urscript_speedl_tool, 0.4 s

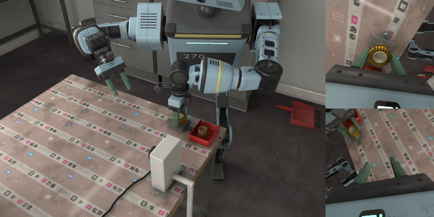R -185 690 1017, 43 79 -45, -72 0 -70, 56. L 41 785 951, -1 100 0, 42 0 91, 57. Base. Camera 1575, -2 61 79, 100 3 0

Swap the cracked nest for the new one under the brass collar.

speedl(in_tool([0.000, 0.000, 0.000, 0.00, 0.00, 0.00]), a=5) # right
rq_move(125) # right
speedl(in_tool([0.005, 0.004, -0.001, 0.00, 0.00, 0.00]), a=5) # left
rq_move(150) # left
set_base([0.000, 0.000, 0.000])
